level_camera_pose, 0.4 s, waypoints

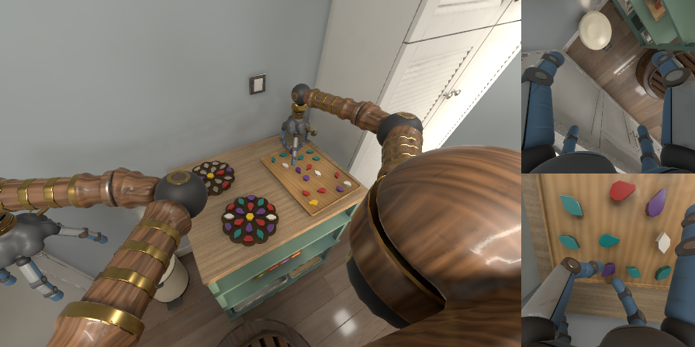R 170 662 825, 0 100 -1, -99 0 12, 29, tips 0 -24 179, 146 0 157, 0 24 179, -146 0 157. L -582 589 225, 0 100 0, 85 0 53, 195, tips 0 110 179, 110 0 179, 0 -110 179, -110 0 179. Base. Head -32 46. Camera 709, 0 72 69, 100 0 0
R542666456500600499401500512029t500500500i500500500m500500500r500500500 L355647306500600500585500553195t500500500i500500500m500500500r500500500 B500500500 E500500

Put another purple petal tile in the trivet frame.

R542670456500600500401500513029r501500500
